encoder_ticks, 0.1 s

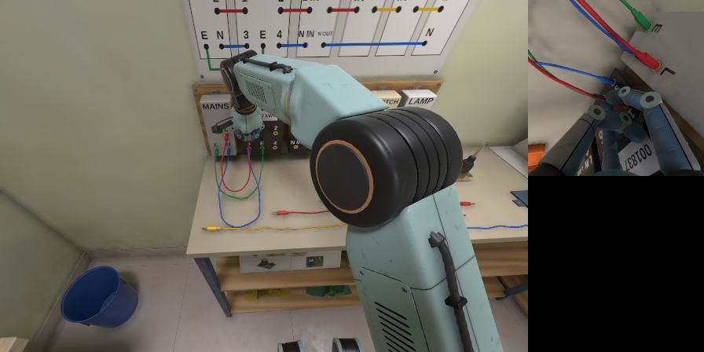R joints -24 28 61 -16 58 28, 639 225 137, 40 1 -92, 92 0 40, 20, tips 0 28 100, 7 -10 136, -8 -10 135. Torso joints 106. Base. Camera 73 205 535, 70 -4 -71, -6 -100 0
1778,2370,2740,1869,2712,2365,20,0,28,100,7,-10,136,-8,-10,135,106,0,0,2048

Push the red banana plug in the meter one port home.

1775,2352,2774,1862,2692,2376,14,0,28,100,-8,-2,131,8,-2,130,106,0,0,2048
